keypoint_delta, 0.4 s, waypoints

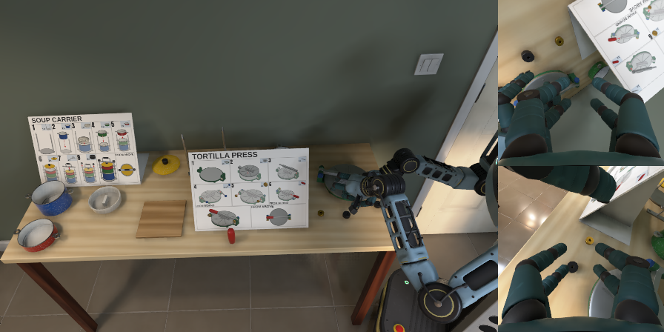R 335 975 792, -74 66 -17, -40 -22 89, 39, tips 19 -27 131, 19 28 131, -19 27 131, -19 -27 131. L 278 886 764, -35 71 61, -80 -56 19, 30, tips 18 23 131, 19 -23 131, -19 -23 131, -19 23 131. Base. Camera 1080, -3 71 70, 100 4 0

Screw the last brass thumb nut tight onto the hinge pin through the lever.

R423543522480464480494490489t500499500i500500500m500500500r500501500 L457444550485504485491510483t500500501i500500500m500501500r500500500 B500500500
